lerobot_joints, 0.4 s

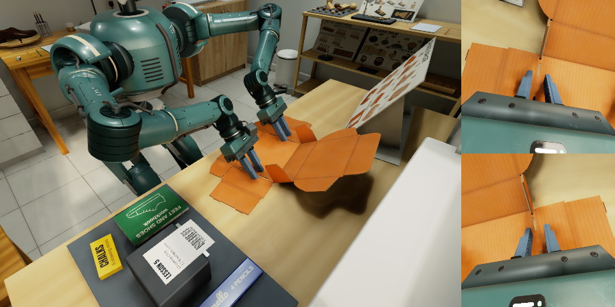R joints 91 32 -109 116 -134 77 -79, 491 -105 820, 59 -6 -81, -11 -99 0, 24. L joints 98 33 -117 114 -133 62 -88, 508 104 819, 59 -6 -80, -10 -100 1, 24. Torso joints 299. Base. Camera 678 -609 1339, -36 67 -64, 89 46 -1
{"right_j1.pos": 91.4, "right_j2.pos": 31.9, "right_j3.pos": -108.5, "right_j4.pos": 116.0, "right_j5.pos": -134.1, "right_j6.pos": 77.2, "right_j7.pos": -79.2, "right_grip.pos": 22, "left_j1.pos": 98.1, "left_j2.pos": 33.4, "left_j3.pos": -116.7, "left_j4.pos": 114.4, "left_j5.pos": -133.4, "left_j6.pos": 62.3, "left_j7.pos": -87.6, "left_grip.pos": 22, "t1.pos": 299.5, "forward.pos": 0.0, "left.pos": 0.0, "turn_left.pos": 0.0}

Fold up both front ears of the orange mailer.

{"right_j1.pos": 94.4, "right_j2.pos": 33.8, "right_j3.pos": -105.9, "right_j4.pos": 120.2, "right_j5.pos": -126.9, "right_j6.pos": 80.0, "right_j7.pos": -80.6, "right_grip.pos": 50, "left_j1.pos": 102.0, "left_j2.pos": 36.3, "left_j3.pos": -115.1, "left_j4.pos": 118.8, "left_j5.pos": -125.6, "left_j6.pos": 64.0, "left_j7.pos": -90.5, "left_grip.pos": 50, "t1.pos": 299.5, "forward.pos": 0.0, "left.pos": -0.1, "turn_left.pos": 0.0}
